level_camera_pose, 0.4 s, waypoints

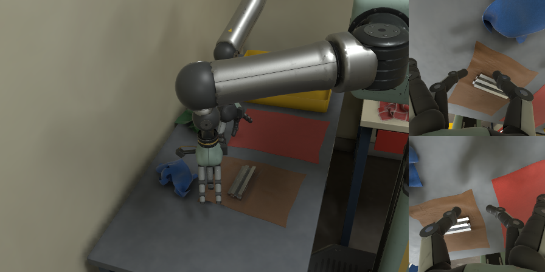R 21 910 1171, -1 100 -1, 57 1 82, 48, tips 0 -40 145, 23 102 129, 0 25 147, -23 103 129. L -45 905 958, 0 100 0, 3 0 100, 47, tips 0 40 146, 23 -103 129, 0 -25 147, -23 -103 129. Base. Camera 998, -4 61 79, 100 7 0
R505727543499600499557501582048t500500500i500500500m500500500r500500500 L489726489500600500503500600047t500500500i500500500m500500500r500500500 B500500500

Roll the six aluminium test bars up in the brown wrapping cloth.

R503729541499600499550501587028t500515500i500499501m500493499 L486728490500600501516499599029t500486500m500506500
